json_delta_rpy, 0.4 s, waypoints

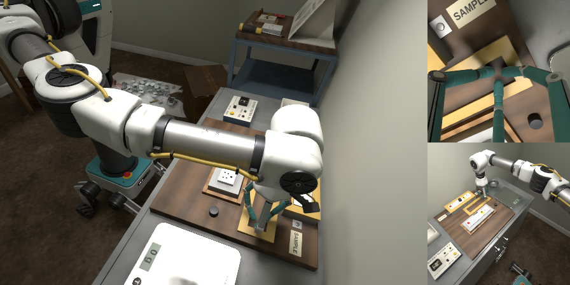R 753 -267 39, -1 0 -100, -83 -55 1, 12, tips 0 -13 200, 10 6 199, -11 6 200. Camera 720 -574 560, -23 69 -69, 93 37 6

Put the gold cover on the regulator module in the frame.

{"arm": {"position": {"x": 1.0, "y": -18.5, "z": 9.7}, "rotation": {"roll": 0.0, "pitch": -0.1, "yaw": -0.7}, "grip": 0.13, "thumb": {"thumb_x": 0.0, "thumb_y": -5.0, "thumb_z": 0.0}, "index": {"index_x": 9.4, "index_y": 5.7, "index_z": 2.1}, "middle": {"middle_x": -4.5, "middle_y": 3.0, "middle_z": 0.0}}}
